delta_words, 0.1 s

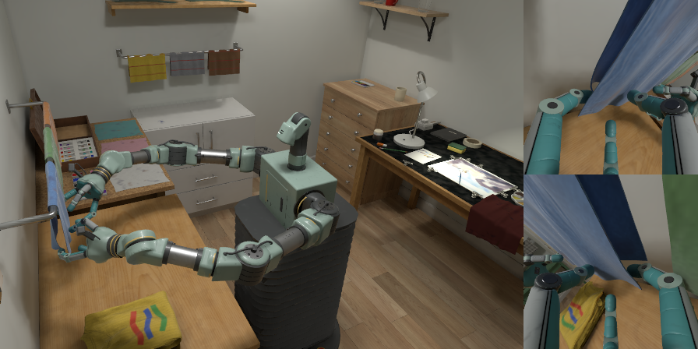R -560 724 960, -28 28 -92, -41 83 38, 55, tips 0 -36 147, 31 17 146, -30 18 147. L -487 715 812, -91 27 33, -5 -84 55, 55, tips 0 36 146, 31 -18 146, -30 -17 147. Base. Camera 1822, 2 50 86, 100 -4 0

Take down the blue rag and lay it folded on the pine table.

R right 5 away 2 open 1t500500501i500500500m500500500 L right 5 down 1 away 2 open 1t500500500i500500500m500500500 B500500500
